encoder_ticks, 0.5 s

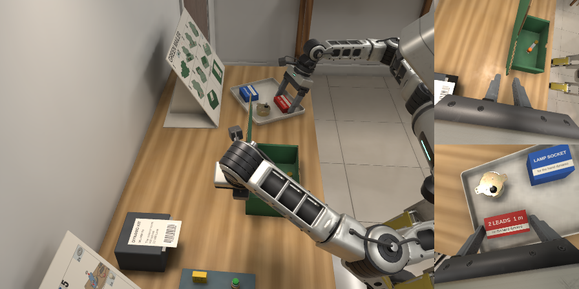R joints 105 87 -97 105 -84 71 -6, 444 -411 883, 40 18 -90, 41 -91 0, 96. L joints 99 30 -64 52 -73 104 -59, 558 174 1037, 0 -52 -85, -100 1 -1, 26. Torso joints 275. Base. Camera 523 795 1688, 11 -76 -64, -99 -12 -3
3240,3043,940,3247,1087,2856,1975,96,3178,2386,1318,2638,1219,3236,1380,26,275,0,0,2048

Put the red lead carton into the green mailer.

3236,3045,938,3248,1086,2849,1973,87,3178,2386,1318,2638,1219,3236,1380,26,275,0,0,2048
